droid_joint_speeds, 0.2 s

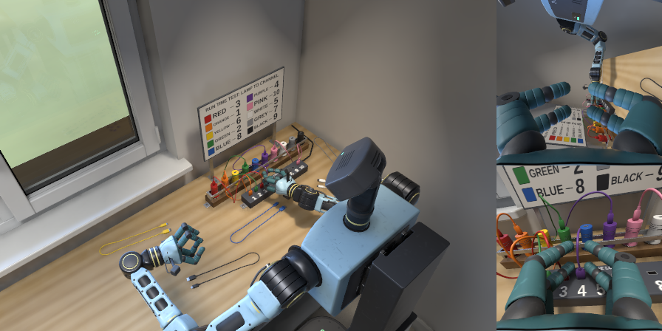R joints 1 24 -29 110 -39 -36 158, 574 -164 85, 98 4 -18, 2 -99 -12, 14, tips 18 -15 131, 19 15 131, -19 15 131, -19 -15 131. L joints 13 52 1 89 145 -107 -67, 377 272 257, -27 -96 0, -17 4 -98, 20, tips 19 18 109, 19 -18 109, -19 -18 109, -19 18 109. Torso joints 678. Base. Camera -286 624 1294, 56 -44 -70, -64 -77 -2

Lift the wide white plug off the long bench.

[-0.19, -0.01, 0.09, 0.22, 0.03, -0.03, -0.14, 0.88, 0.000, 0.000, 0.000, 0.000, 0.000, 0.000, 0.000, 0.000, 0.000, 0.000, 0.000, 0.000, 0.00, 0.00, 0.01, 0.01, 0.01, 0.00, 0.01, 0.82, 0.000, 0.000, 0.000, 0.000, 0.000, 0.000, 0.000, 0.000, 0.000, 0.000, 0.000, 0.000, -0.003, 0.000, 0.000, 0.00]
